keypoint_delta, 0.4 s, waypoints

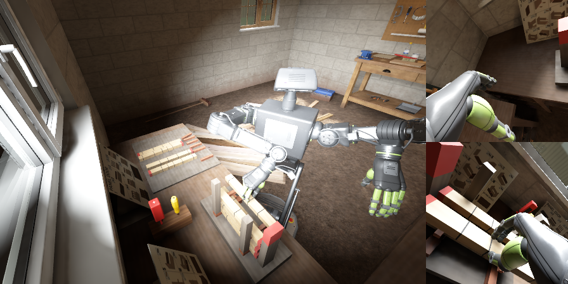R 140 698 544, -15 99 -5, -85 -16 -51, 25, tips 14 28 124, 23 67 126, 6 69 126, -10 43 56, -22 41 51. L 490 535 406, 0 100 0, 32 0 95, 96, tips 15 12 123, 21 -106 124, 4 -106 125, -13 -107 122, -28 -104 102. Base. Camera 896, -2 59 81, 100 3 0

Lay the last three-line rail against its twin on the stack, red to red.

R506518495468496484494495500t504527490i498484495m500482492r500500500l501499501 L500500500500500500500500500 B500500500
